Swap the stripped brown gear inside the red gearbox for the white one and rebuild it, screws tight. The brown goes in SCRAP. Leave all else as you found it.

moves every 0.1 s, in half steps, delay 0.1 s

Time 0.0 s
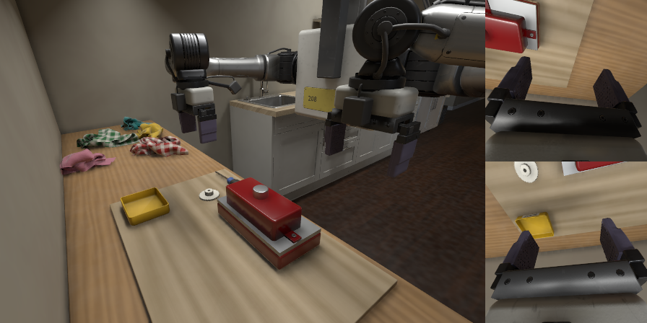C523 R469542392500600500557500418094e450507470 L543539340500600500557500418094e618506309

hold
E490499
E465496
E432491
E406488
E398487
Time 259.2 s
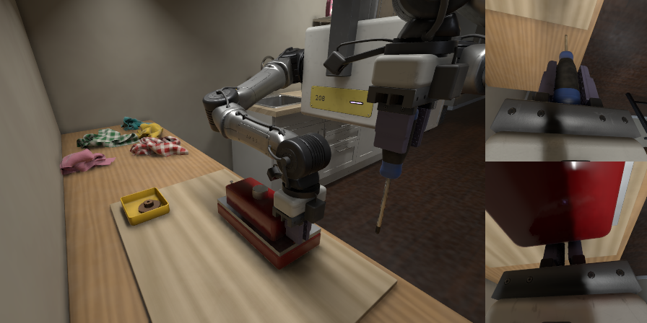C523 R522587352500600500582500557009e483534423 L548529329500600500583500556029e623504303

hold
R500500500
R500502500
R500504500
R500506500
hold
R500504500500500500512
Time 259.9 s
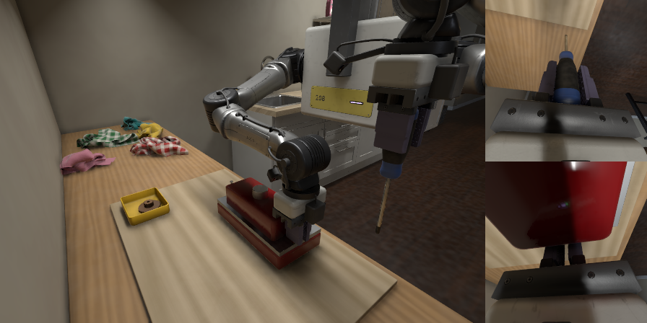C523 R523588352500600500582500557009e483534423 L548529329500600500583500556029e623504303

hold
hold
hold
hold
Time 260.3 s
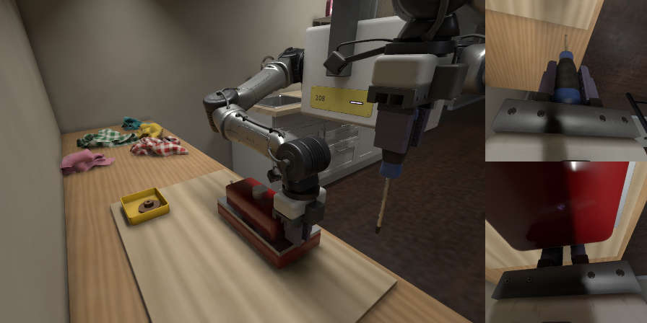C523 R523588352500600500582500557021e483534423 L548529329500600500583500556029e623504303

hold
R500500500
R500494500
R500486500
R500476500
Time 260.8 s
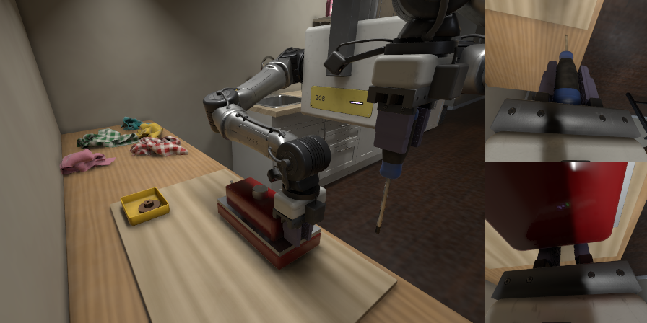C523 R523587352500600500582500557021e483534423 L548529329500600500583500556029e623504303

R504470502
R520470509
R541478520
R566488534
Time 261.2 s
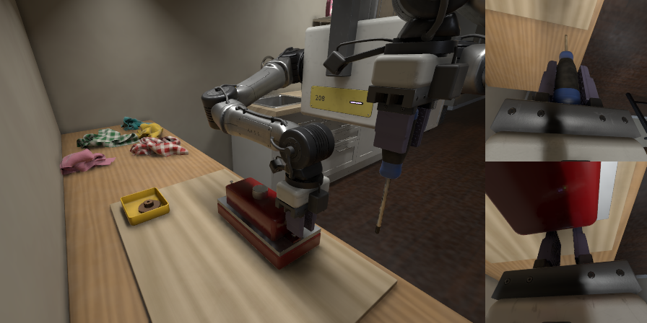C523 R526581354500600500582500557021e482532423 L548529329500600500583500556029e623504303

R576498544
R558502560e493506508
R526504569
R482504582
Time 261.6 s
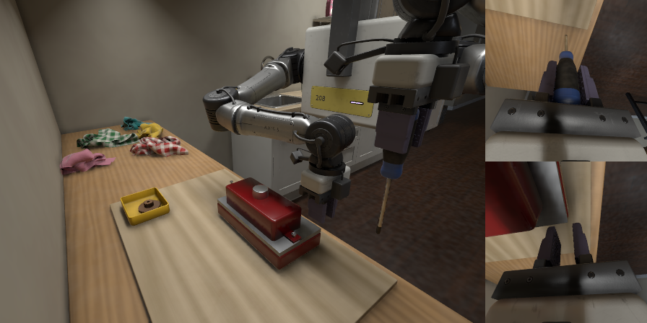C523 R538581366500600500582500557021e481533425 L548529329500600500583500556029e623504303

R452506590
R437508593
R432508595
R432506595
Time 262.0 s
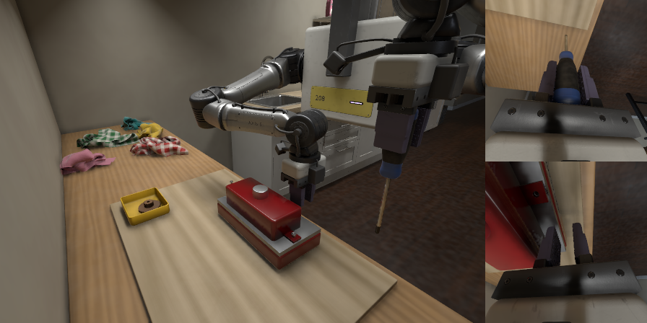C523 R527583384500600500582500557021e468534441 L548529329500600500583500556029e623504303

R432506595
R433506593
R433506593e452486611
R434506594
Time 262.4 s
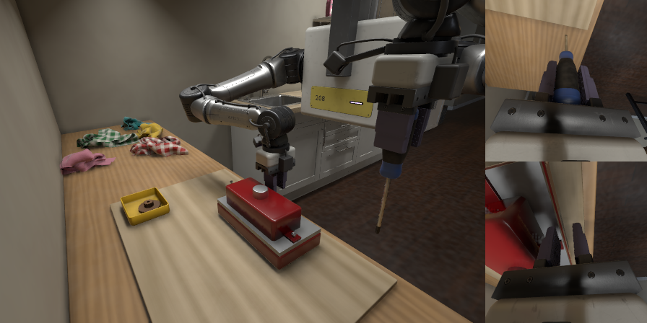C523 R513584403500600500582500557021e457533463 L548529329500600500583500556029e623504303

R433508593
R432514590
R432520586
R432530577
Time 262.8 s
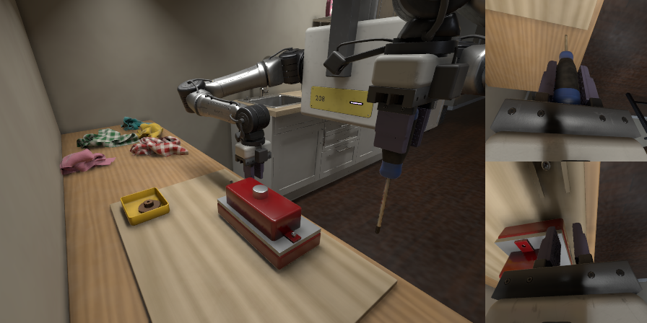C523 R499586422500600500582500557021e451531488 L548529329500600500583500556029e623504303

R435534567
R450530550
R468520533
R485510515
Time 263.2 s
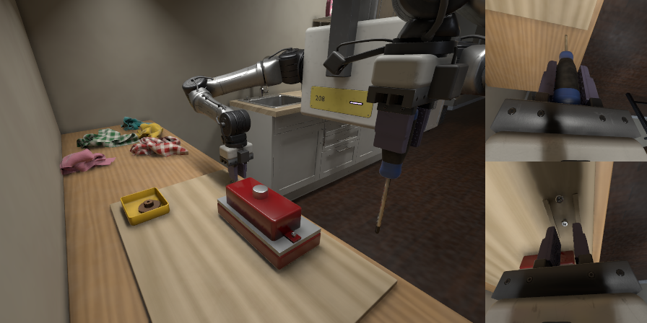C523 R489592433500600500582500557021e452531504 L548529329500600500583500556029e623504303

hold
R498500499
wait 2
R500504500
R500508500
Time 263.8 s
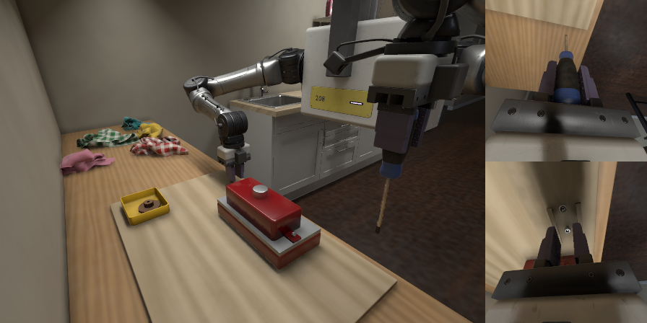C523 R488593433500600500582500557021e452531505 L548529329500600500583500556029e623504303

R500514500
R501518498
R501520498e500504496
R500520500
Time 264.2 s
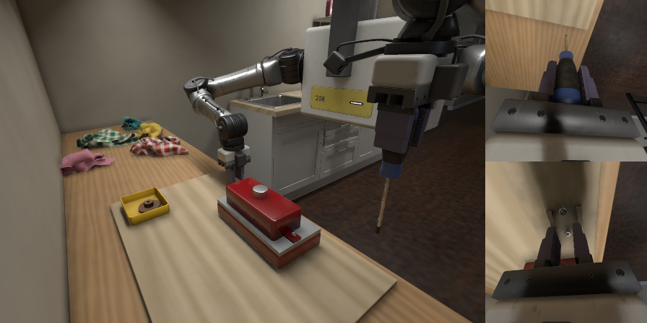C523 R488596433500600500582500557021e453532505 L548529329500600500583500556029e623504303

R500518500
R502516501
R500512500
hold
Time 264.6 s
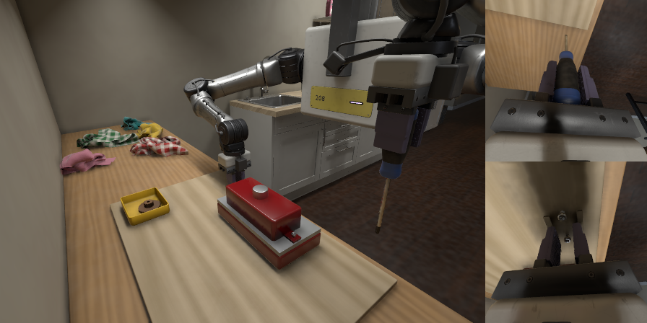C523 R488599433500600500582500557021e453534505 L548529329500600500583500556029e623504303

R498504499
R500502500
R500500500500502500478
hold
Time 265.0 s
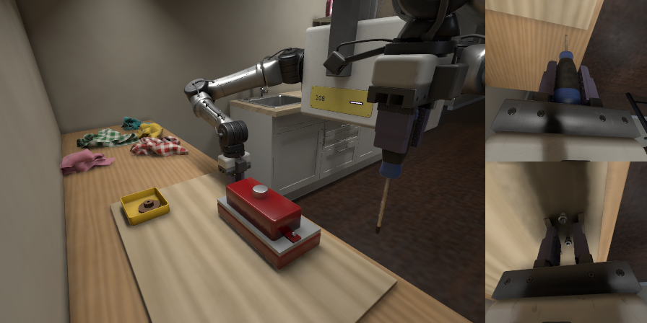C523 R488600433500600500582500557021e453534505 L548529329500600500583500556029e623504303

R500500500500500500500
hold
hold
hold
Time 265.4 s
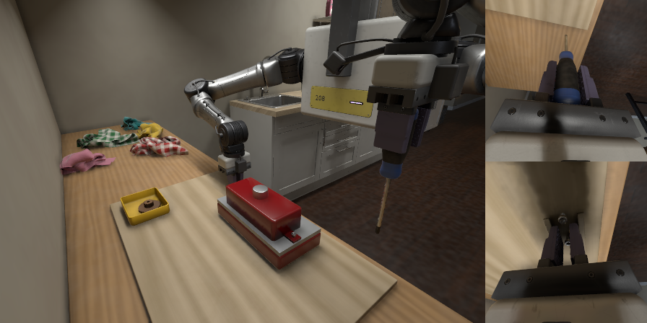C523 R488600433500600500583500556010e453534505 L548529329500600500583500556029e623504303

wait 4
R500496500
R500492500
R498482499
R499474497500502500500
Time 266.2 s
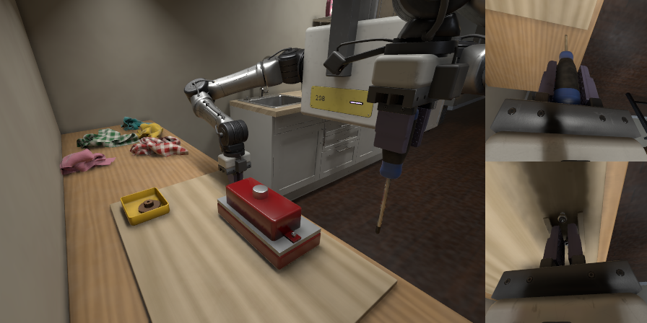C523 R488599433500600500582500557009e453533505 L548529329500600500583500556029e623504303

R507466492500510500500
R516464484500520500500
R528464470500534500500
R539466458500548500500
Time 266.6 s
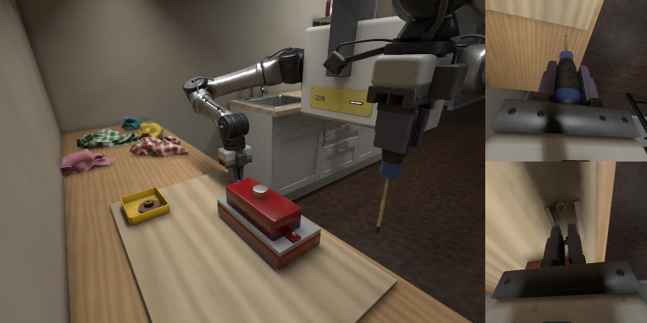C523 R490592431500600500588500548009e452532501 L548529329500600500583500556029e623504303

R545468452500556500500
R549470449500558500500e500510425
R547474448500560500500e501506423
R543476446500562500500e508514424
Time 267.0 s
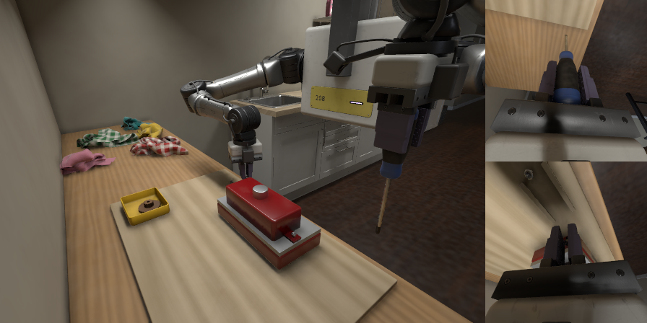C523 R499586421500600500599500511009e452534486 L548529329500600500583500556029e623504303

R541484447500562500500e513520427
R539490446500560500500e516522429
R540494444500560500500e518520430
R538494443498560499500
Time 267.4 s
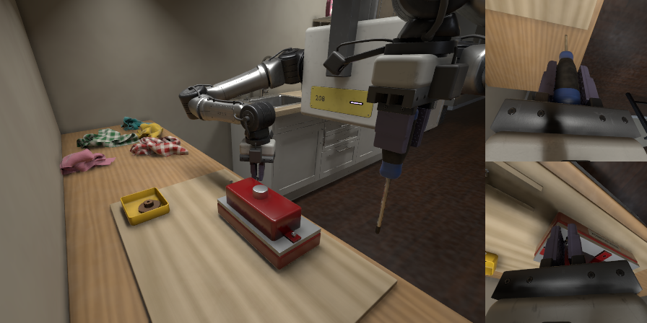C523 R508583410500600500595500468009e456538471 L548529329500600500583500556029e623504303

R537494445498562499500
R537494445500560500500
R535494441500556500500
R529496439500548500500
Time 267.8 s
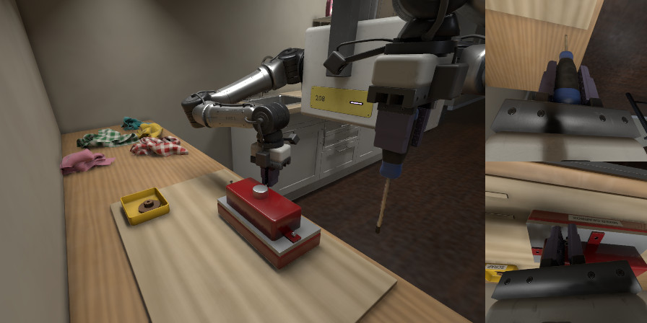C523 R515581399500600501573500432009e461542457 L548529329500600500583500556029e623504303

R521500445500534500500
R513504457500520500500
R506508473
R500512488
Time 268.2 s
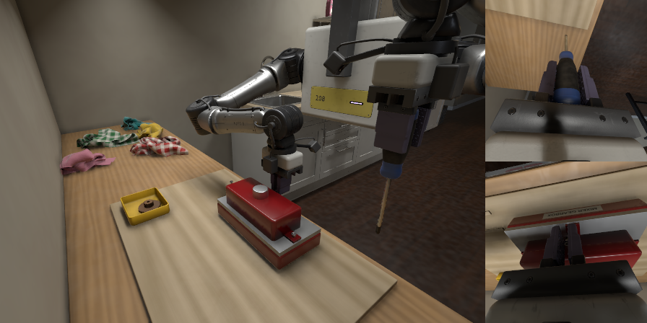C523 R519581389500600501557500418009e466544449 L548529329500600500583500556029e623504303

R499516497
R500518500
R500518500
R500516500
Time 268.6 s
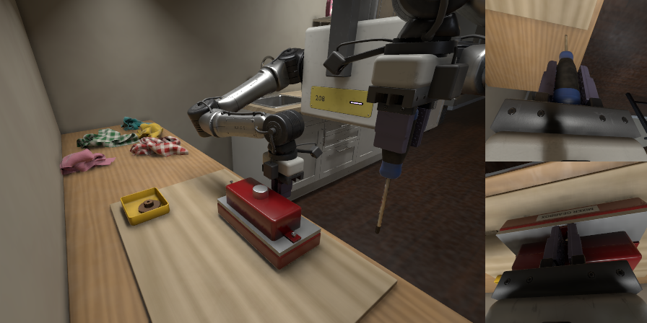C523 R519585388500600500557500418009e467546450 L548529329500600500583500556029e623504303

R500512500
R500508500
hold
hold
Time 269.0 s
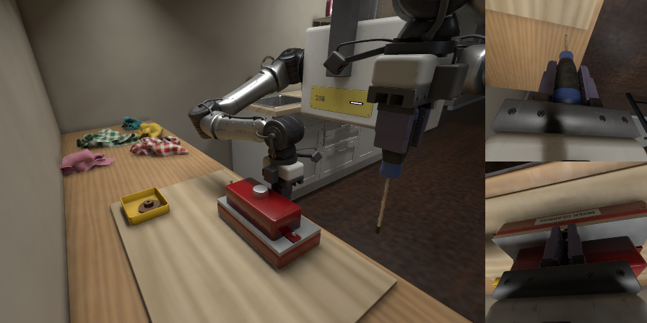C523 R519587388500600500557500418009e467547450 L548529329500600500583500556029e623504303

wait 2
R500502500
R500504500
R500506500
R499506502
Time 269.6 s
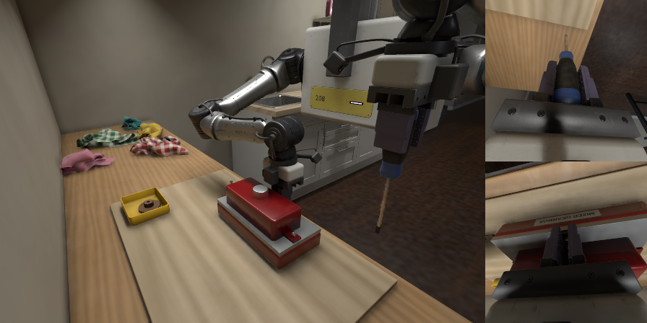C523 R520588388500600500557500418009e467547450 L548529329500600500583500556029e623504303

R499504502499502502512
hold
R499502502500500500500
hold
hold
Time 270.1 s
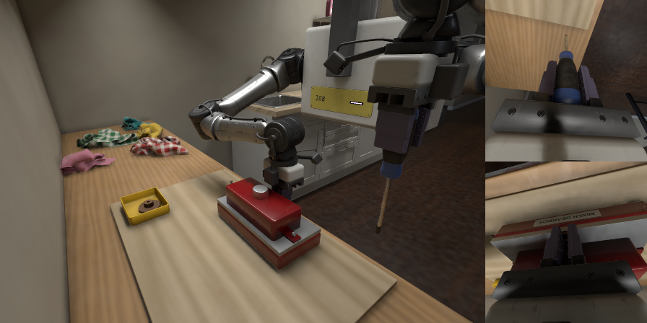C523 R520588388500600500557500418009e467547450 L548529329500600500583500556029e623504303

hold
hold
hold
hold
R500494500
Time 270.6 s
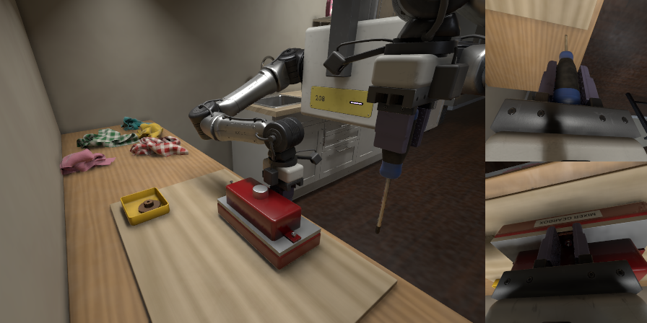C523 R519588388500600500557500417021e467547450 L548529329500600500583500556029e623504303

R500488500
R500478500
R498470504
R498470517500496500500
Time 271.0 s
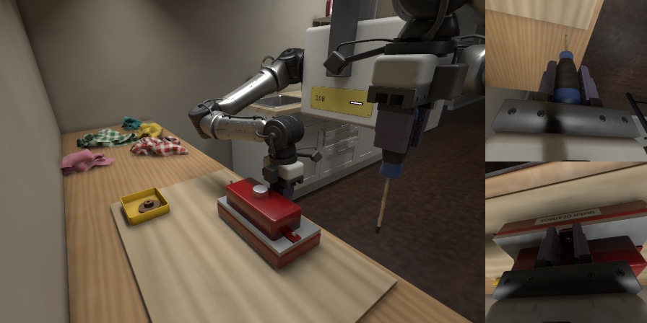C523 R519585388500600500556500417021e466545450 L548529329500600500583500556029e623504303

R493478533500490500500
R485490549500476500500e474482538
R474498559500462500500
R466504561500448500500
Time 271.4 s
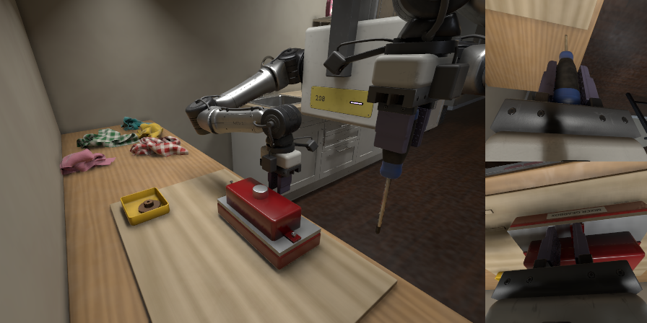C523 R517581395500600500566500425021e461542457 L548529329500600500583500556029e623504303

R464506558500442500500
R462506557500440500500
R462506557502438501500
R461506558502438501500
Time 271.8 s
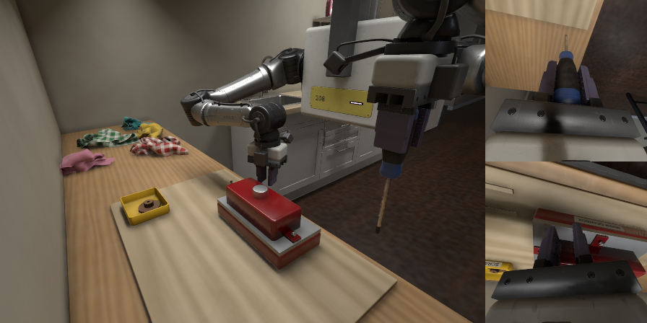C523 R510582407500600499590500457021e456538471 L548529329500600500583500556029e623504303

R461508558500438500500
R454512562500438500500
R447518567502438501500
R441524575502438501500
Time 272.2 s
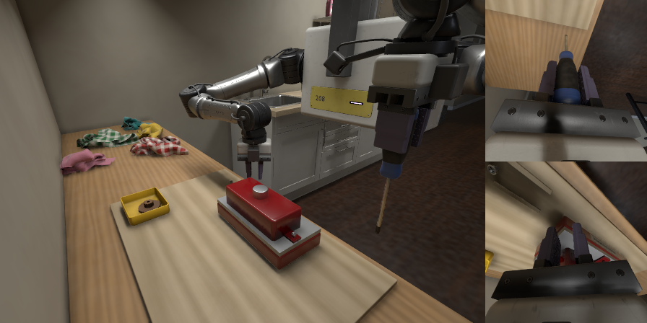C523 R501584420500600499600500500021e452534488 L548529329500600500583500556029e623504303

R436528579501438498500
R437530577500440500500e505470608
R441528570500446500500e510472594
R455520553500458500500
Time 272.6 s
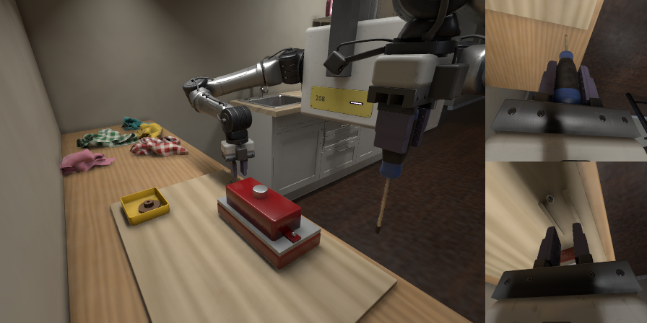C523 R488590435500600500591500541021e453529510 L548529329500600500583500556029e623504303

R469514535500472500500
R484508516500486500500
hold
R501500498
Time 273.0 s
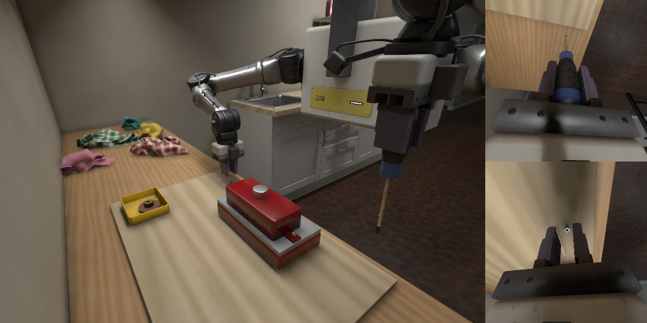C523 R482593442501600500583500556021e454528517 L548529329500600500583500556029e623504303

hold
hold
hold
R500504500
R500508500
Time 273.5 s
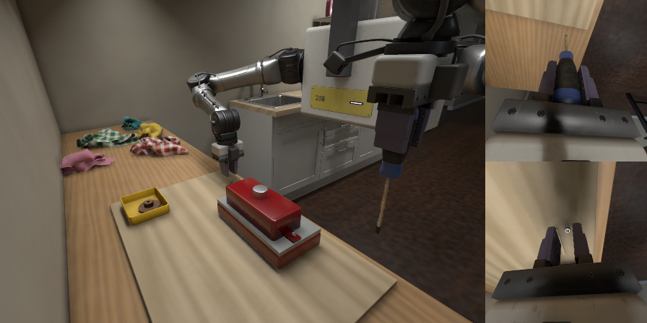C523 R482593442500600500583500556021e454528516 L548529329500600500583500556029e623504303

R500514500
R500518500
R500520500
R500520500
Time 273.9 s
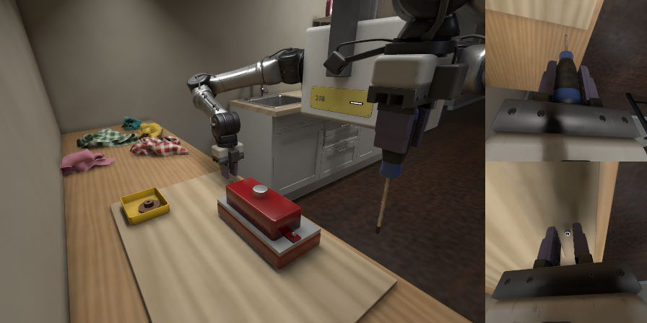C523 R482596442500600500583500556021e454530516 L548529329500600500583500556029e623504303

R500518500
R500516500
R500512500
R500508500
